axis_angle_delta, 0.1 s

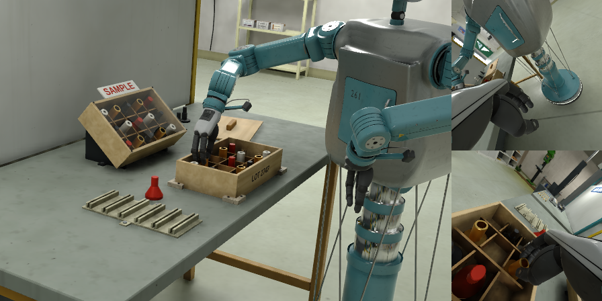R 530 -206 65, 1 1 -100, 87 50 1, 16, tips 15 31 124, 24 63 125, 6 63 125. L 439 303 111, 0 5 -100, 53 85 4, 24, tips 15 -27 124, 24 -66 125, 6 -66 125. Base. Camera 1419 1230 628, -53 -79 -30, -84 53 8

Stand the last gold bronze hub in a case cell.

right position: 0.0 0.0 -0.2; rotation: -0.66 0.74 -0.10 0.1; gripper: 1.7; thumb: 0.0 -0.1 0.0; index: 0.0 0.1 0.0; middle: 0.0 0.1 0.0
left position: 0.0 0.0 0.0; gripper: 2.4; thumb: 0.0 -0.1 0.0; index: 0.0 0.1 0.0; middle: 0.0 0.0 0.0
